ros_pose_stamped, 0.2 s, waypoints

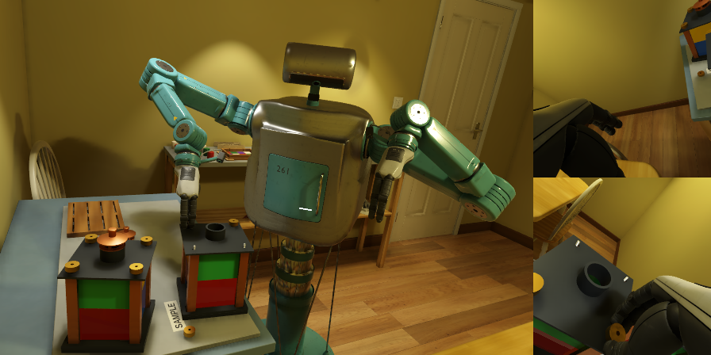R 493 -145 980, -1 0 -100, 86 51 -1, 18, tips 15 31 124, 23 64 125, 7 63 125. L 379 285 1100, 0 0 -100, -100 0 0, 96, tips 15 12 123, 21 -106 124, 4 -106 125. Base. Camera 1226 361 1384, -88 -37 -29, -42 90 11
right_pose: {position: {x: 0.4931, y: -0.1451, z: 0.9795}, orientation: {x: -0.497, y: -0.868, z: 0.004, w: 0.003}}
right_gripper: {position: 0.0181}
right_thumb: {thumb_x: 0.0151, thumb_y: 0.0305, thumb_z: 0.1237}
right_index: {index_x: 0.0235, index_y: 0.0637, index_z: 0.1251}
right_middle: {middle_x: 0.0066, middle_y: 0.0635, middle_z: 0.1250}
left_pose: {position: {x: 0.3793, y: 0.2849, z: 1.1001}, orientation: {x: 0.707, y: -0.707, z: 0.000, w: 0.001}}
left_gripper: {position: 0.0960}
left_thumb: {thumb_x: 0.0151, thumb_y: 0.0120, thumb_z: 0.1231}
left_index: {index_x: 0.0212, index_y: -0.1057, index_z: 0.1242}
left_middle: {middle_x: 0.0041, middle_y: -0.1062, middle_z: 0.1253}
base: {forward: 0.0000, left: 0.0000, turn_left: 0.000}

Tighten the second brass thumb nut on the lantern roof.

right_pose: {position: {x: 0.4940, y: -0.1453, z: 0.9805}, orientation: {x: -0.647, y: -0.763, z: 0.002, w: 0.000}}
right_gripper: {position: 0.0030}
right_thumb: {thumb_x: 0.0166, thumb_y: 0.0393, thumb_z: 0.1213}
right_index: {index_x: 0.0228, index_y: 0.0609, index_z: 0.1239}
right_middle: {middle_x: 0.0064, middle_y: 0.0593, middle_z: 0.1230}
left_pose: {position: {x: 0.3791, y: 0.2853, z: 1.0997}, orientation: {x: 0.707, y: -0.707, z: 0.000, w: 0.001}}
base: {forward: -0.0001, left: 0.0000, turn_left: 0.000}
